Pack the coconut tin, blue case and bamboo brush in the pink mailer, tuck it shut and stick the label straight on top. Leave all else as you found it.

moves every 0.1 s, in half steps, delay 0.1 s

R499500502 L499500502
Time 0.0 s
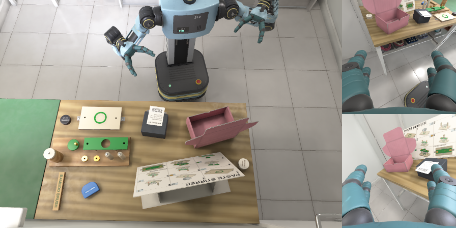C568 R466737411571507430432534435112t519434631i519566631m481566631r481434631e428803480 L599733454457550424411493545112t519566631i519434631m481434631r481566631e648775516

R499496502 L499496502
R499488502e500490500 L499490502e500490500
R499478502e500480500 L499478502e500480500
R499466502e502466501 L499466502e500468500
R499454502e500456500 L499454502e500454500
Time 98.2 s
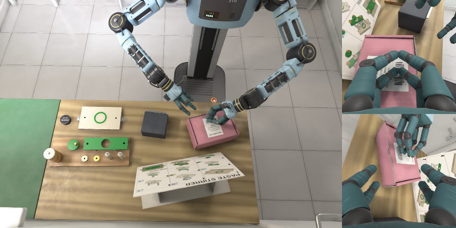C568 R522751362573554459504436423079t518452631i519548631m481548631r481452631e442714449 L549759348424561478472500596000t519505630i519492630m481493630r481506630e648717411

R461464498526492485500
R475474500518494491500
hold
R496494501505498497500 Lt500498500
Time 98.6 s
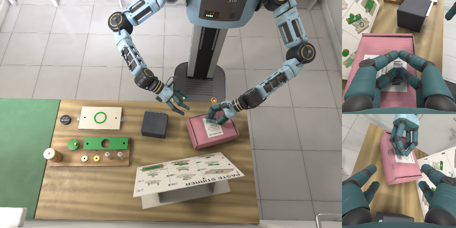C568 R516745361579553470503448415080t518452631i519548631m481548631r481452631e442713448 L549761349424561478472501596000t519506630i519492630m481492630r481505630e648717412

L501504503i500504499
L503494503
L507478504i500503499m500503499r500498499
L518456508500496500500t500509502i500492502m500492502r500509502
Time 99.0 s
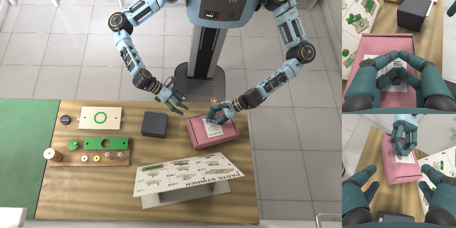C568 R515744361580553472503450413080t518452631i519548631m481548631r481452631e442713447 L549761349424561478472500596000t519506631i519492631m481492630r481505630e648717412

L534434513500492500500t500528503i500473503m500472503r500530503e540464507
L558426521500484500500t500538501i500461501m500460501r500542501e563456521
L583426529500478500500t500530499i500466499m500466499r500536499e580452537
L598430536500472500500t500519497r500521497e593452556
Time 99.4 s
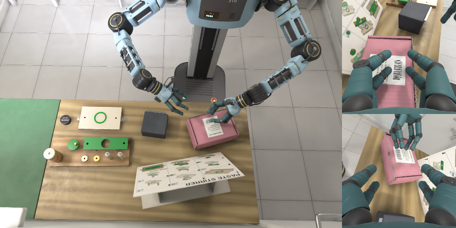C568 R515744361580553472503450413080t518452631i519548631m481548631r481452631e442712447 L553753350425562475469500595042t519530634i519472634m481471633r481528634e654713413

L605432539500470500500i500491498
L603434538502470501500r500503499
L596438536502472501500m500499500
L577450529502476501500
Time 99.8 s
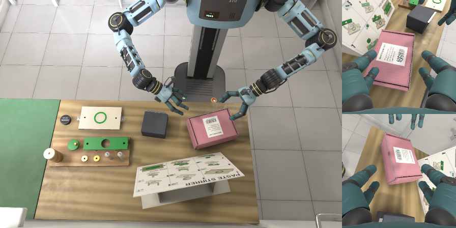C568 R515744361580553472503450413080t518452631i519548631m481548631r481452631e442713447 L569742356430562464454501589081t519548631i519452631m481451631r481549631e668705423

L558464521500482500500t500499500m500501500r500499500
L535478514
hold
hold
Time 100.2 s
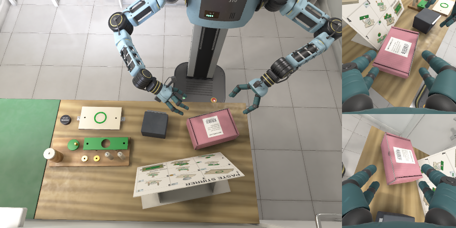C568 R515744361580553472503450413080t518452631i519548631m481548631r481452631e442713447 L579736359434561456445500583081t519548631i519451631m481451631r481549631e675701431

hold
hold
hold
hold
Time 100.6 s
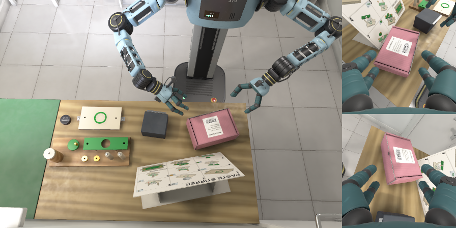C568 R515744361580553472503450413080t518452631i519548631m481548631r481452631e442713447 L580735359435562456444500583080t519548631i519451631m481452631r481548631e676700432

hold
hold
hold
L501498503
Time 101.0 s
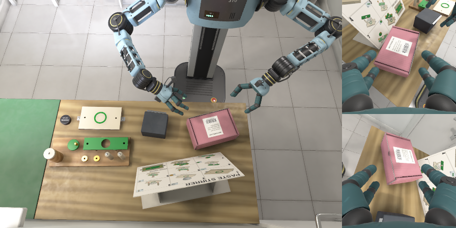C568 R515744361580553472503450413080t518452631i519548631m481548631r481452631e442713447 L580735359435562456444500583080t519548631i519451631m481452631r481548631e676700432

done
